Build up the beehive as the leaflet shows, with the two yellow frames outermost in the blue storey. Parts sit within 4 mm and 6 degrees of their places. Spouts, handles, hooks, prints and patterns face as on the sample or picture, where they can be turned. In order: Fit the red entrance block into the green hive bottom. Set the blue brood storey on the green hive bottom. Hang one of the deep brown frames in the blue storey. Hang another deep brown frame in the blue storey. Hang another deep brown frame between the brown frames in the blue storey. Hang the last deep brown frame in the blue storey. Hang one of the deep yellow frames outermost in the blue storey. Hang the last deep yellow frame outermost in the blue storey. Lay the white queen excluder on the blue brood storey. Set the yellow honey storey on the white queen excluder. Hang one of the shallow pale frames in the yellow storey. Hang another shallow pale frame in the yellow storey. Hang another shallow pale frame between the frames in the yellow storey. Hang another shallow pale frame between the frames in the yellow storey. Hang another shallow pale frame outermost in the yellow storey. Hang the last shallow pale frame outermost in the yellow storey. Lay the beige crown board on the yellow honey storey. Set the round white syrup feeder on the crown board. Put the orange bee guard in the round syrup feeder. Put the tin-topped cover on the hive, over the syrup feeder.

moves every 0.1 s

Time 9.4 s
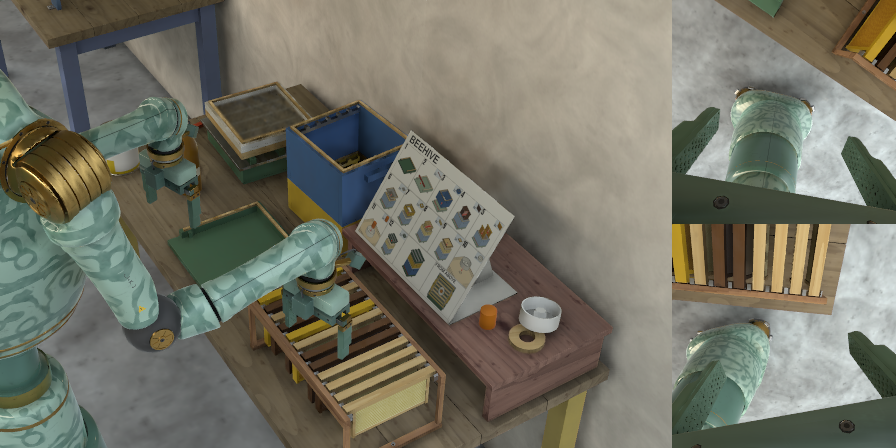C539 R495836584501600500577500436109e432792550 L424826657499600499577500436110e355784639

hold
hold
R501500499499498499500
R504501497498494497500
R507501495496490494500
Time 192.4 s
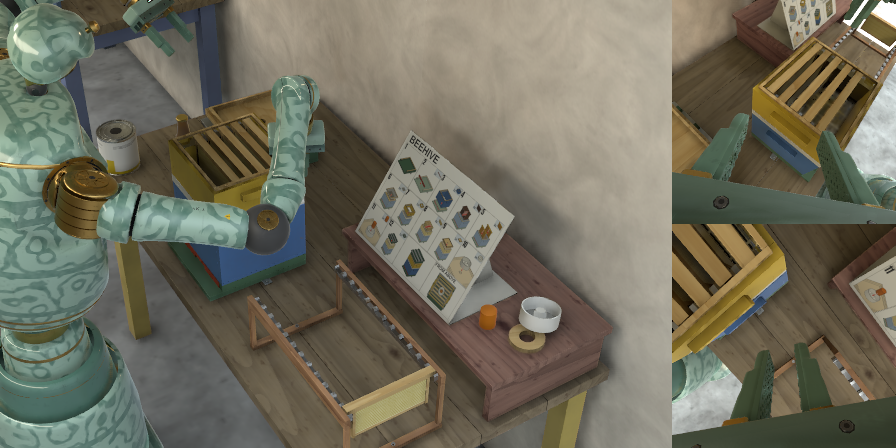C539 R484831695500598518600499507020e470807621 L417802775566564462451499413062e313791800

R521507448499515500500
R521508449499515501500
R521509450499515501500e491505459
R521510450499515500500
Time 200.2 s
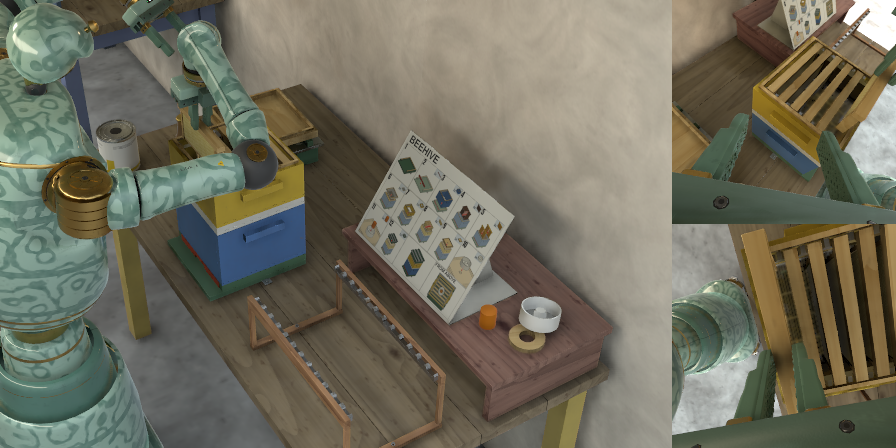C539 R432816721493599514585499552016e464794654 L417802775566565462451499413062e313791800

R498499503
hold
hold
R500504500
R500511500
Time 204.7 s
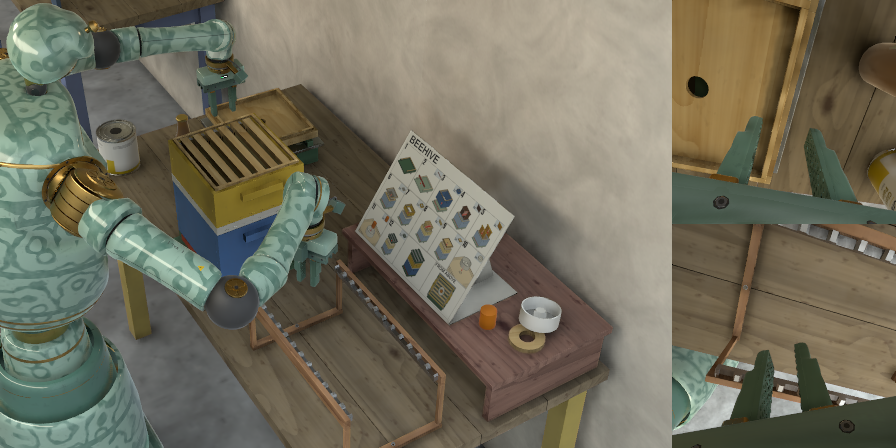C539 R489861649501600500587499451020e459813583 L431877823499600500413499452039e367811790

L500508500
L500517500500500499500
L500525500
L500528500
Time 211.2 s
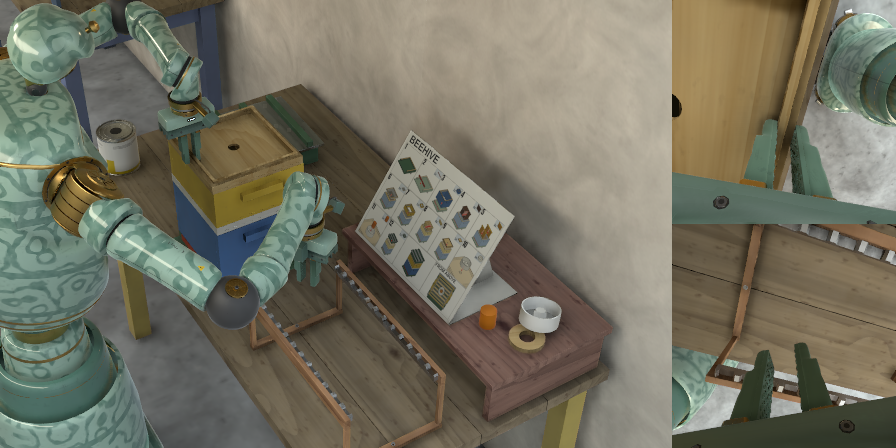C539 R489861649501600500587499452020e459814583 L425838718500600500415500448014e386783780

hold
hold
hold
R501499496501501500500 L500497500
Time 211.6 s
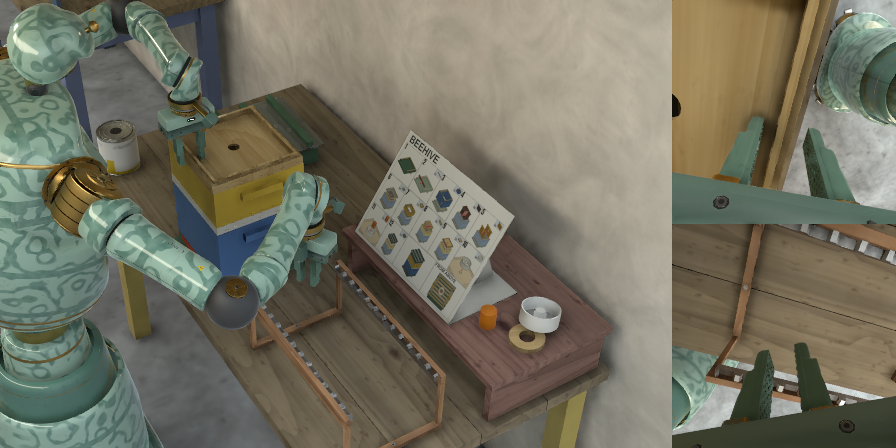C539 R489861649501600500587499452020e459814583 L425838719500600500415500448037e386783780

R505499490502503499500 L500493499
R511500479504505497500 L499486499
R518500466506508494500 L499479499
R523499456507510493500 L499477500
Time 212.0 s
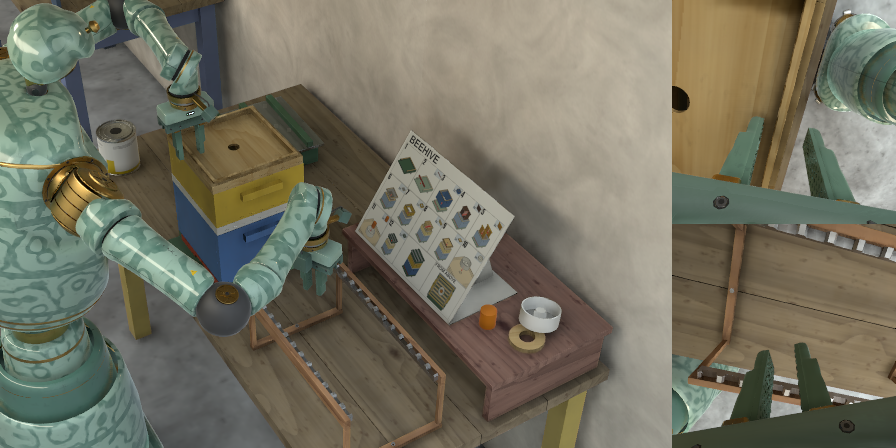C539 R494861640505600505584498445020e454811575 L425833718500600500415500448037e386779780

R525498452508511492500 L499482500
R525499452508512491500 L499489500
R526499451507512491500
R526498452506512491500
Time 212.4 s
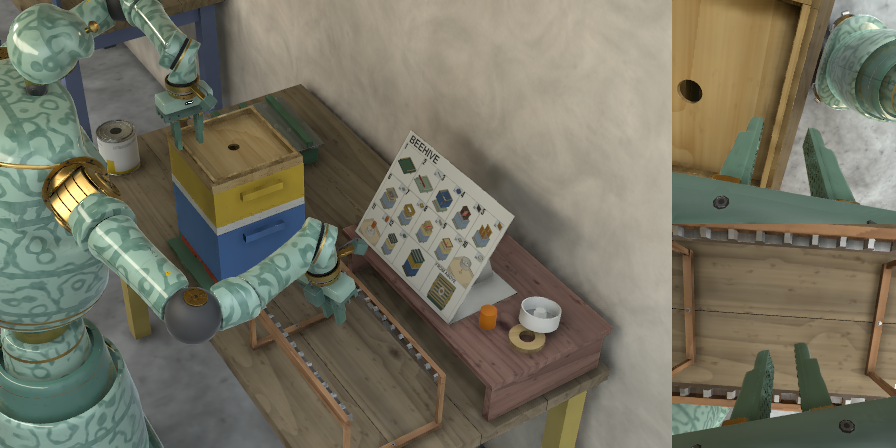C539 R504861620518597514573496432020e444799561 L425828718500600500415500448037e385775779

R526498453506512491500
R521499460505510492500
R515499471504507494500
R508499483502504496500
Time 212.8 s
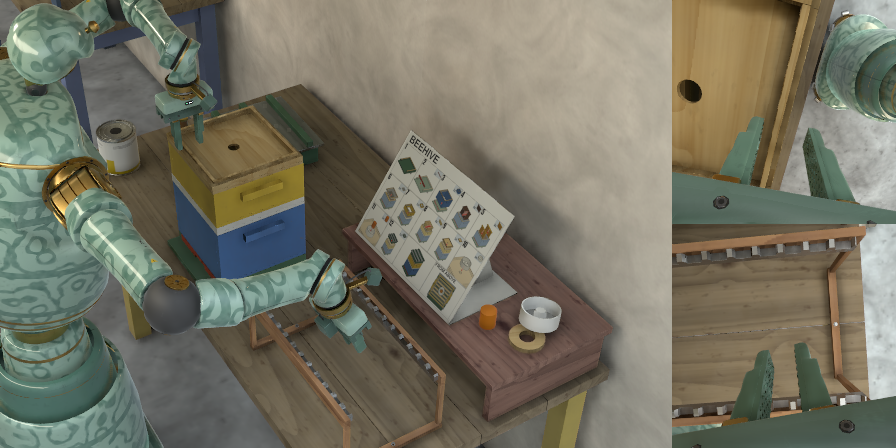C539 R513861604531594517562494422020e439789556 L425828718500600500415500448037e385775779

R503499493
hold
hold
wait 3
R499500501
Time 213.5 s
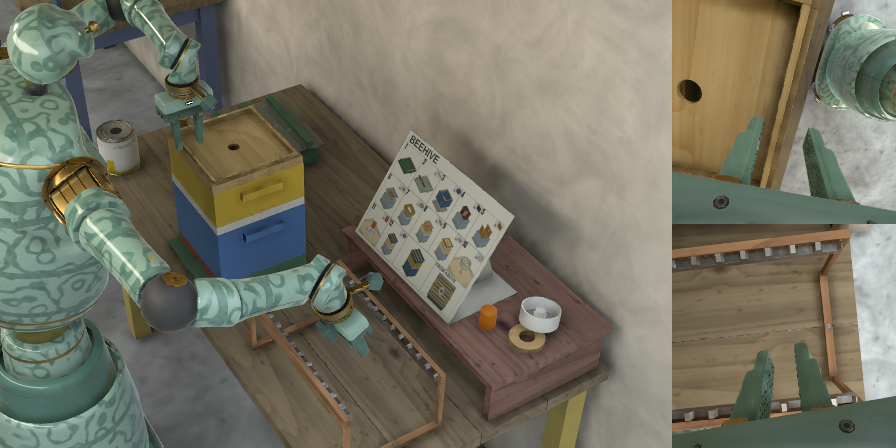C539 R514860602532593517561493421020e438787556 L425828718500600500415500448037e385775779

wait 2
R500499500
hold
B502493506
B506482516
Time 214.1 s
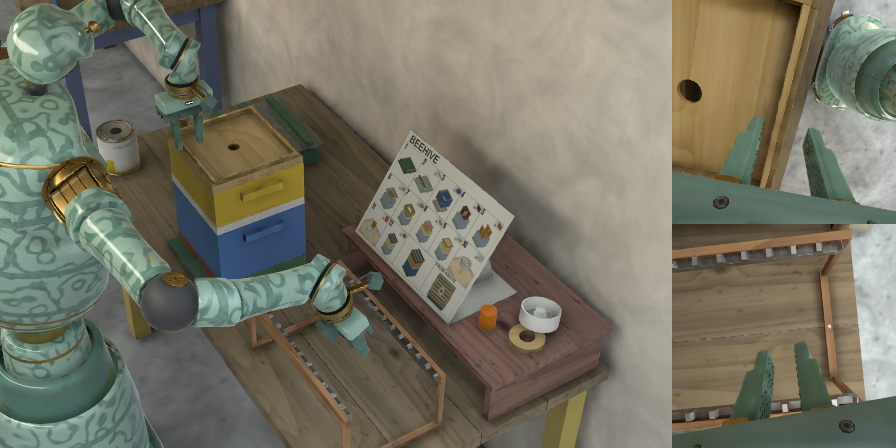C539 R515860603532593517561493421020e439788556 L425828718500600499415500447037e385775779

B511469528
B515459538
B518450547
B521443552
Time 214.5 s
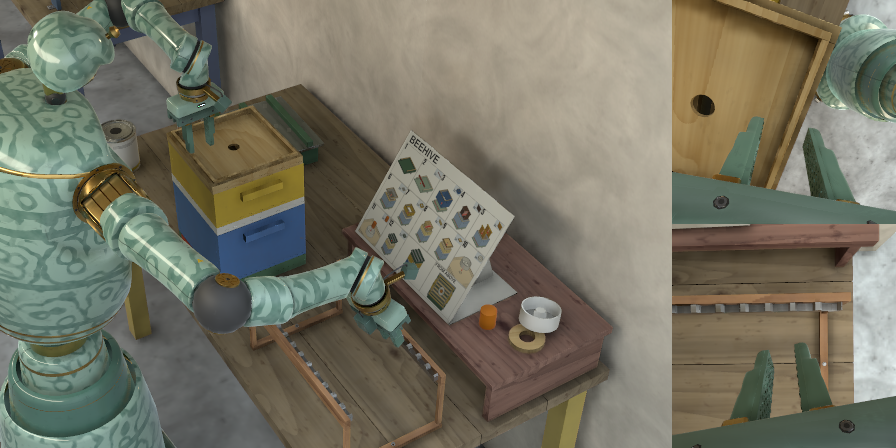C539 R533860610530593521569493428020e463788555 L432828716500600500421500439037e386775772

B522440555
B523440555
B521443552
B519449547
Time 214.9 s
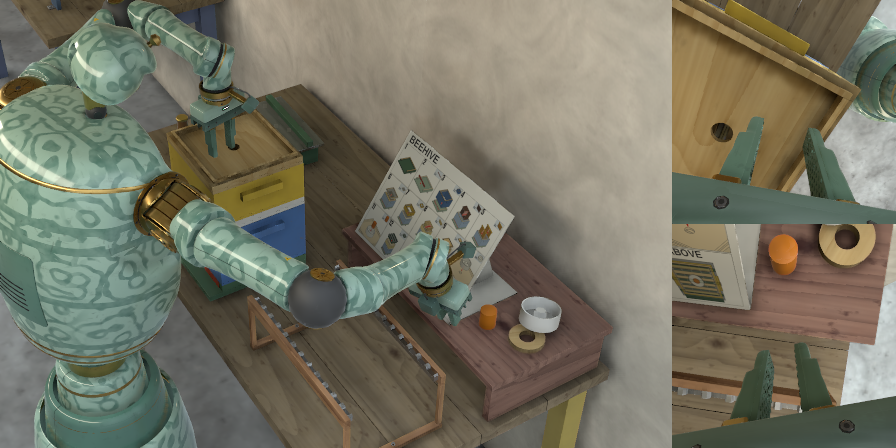C539 R561861624527593525580494440020e499788559 L444828713500600500431500427037e390775761

B515458540
B512468530
B507480518
hold
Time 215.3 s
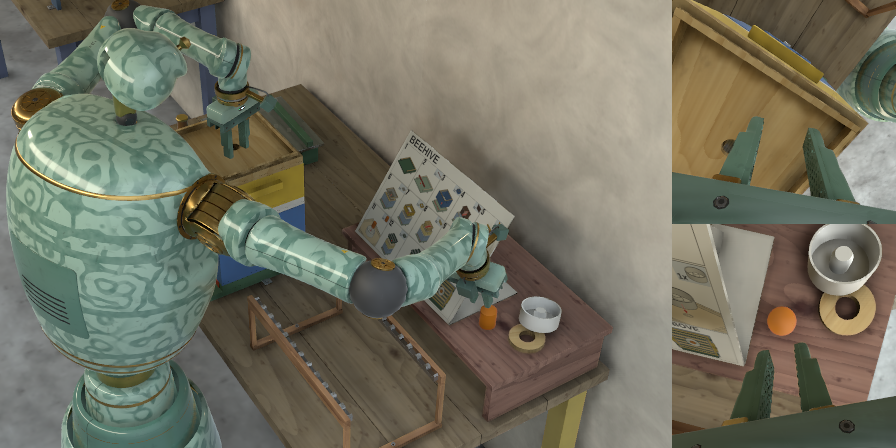C539 R574861634524593528585494447020e520788565 L451828712500600500438500421037e392775756

hold
hold
hold
hold
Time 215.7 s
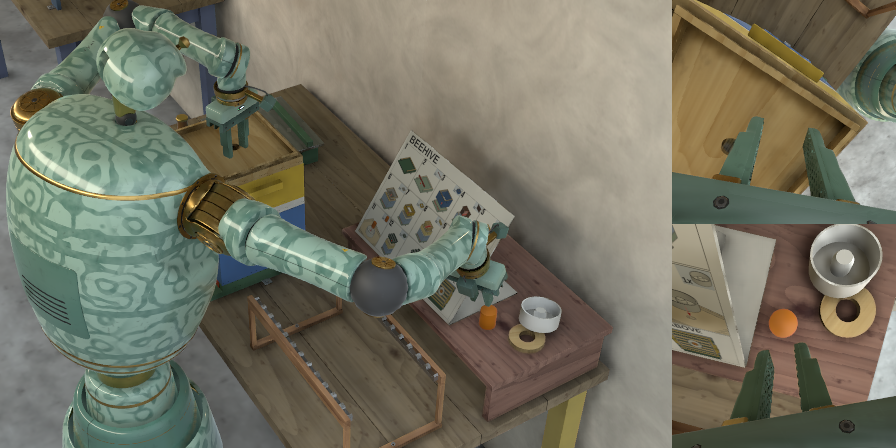C539 R575860635524593528585493448020e520788565 L450828712500600500438500421037e392775755

hold
hold
hold
hold
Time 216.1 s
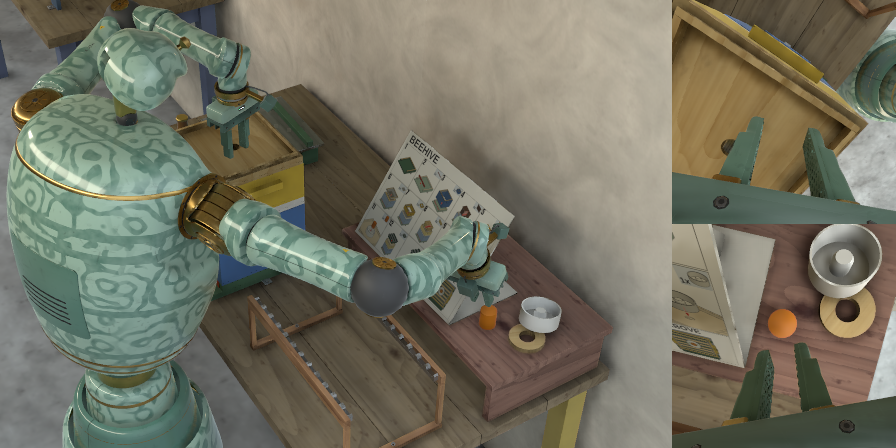C539 R575861635524593528585493448020e520788565 L451828712500600500438500421037e392775755

R506500500501501500540 L496499505499498499500
R515501501502502499540 L491498513498496498500
R528502503503504498540 L484497525497493496500
R539503504505506497540 L478495535496490494500
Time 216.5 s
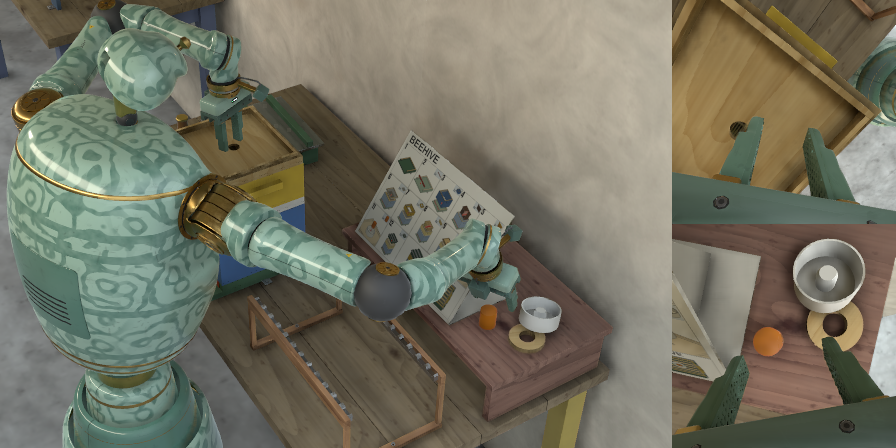C539 R583861636527592530583494444081e521792566 L446827720504600497445500417037e385776759

R545503504506507497532 L475494541496488493500
R544503504505507497500 L473494542496487493500
R535502503504505497500 L473494543496487493500
R523502502503503497500 L473494543497487493500
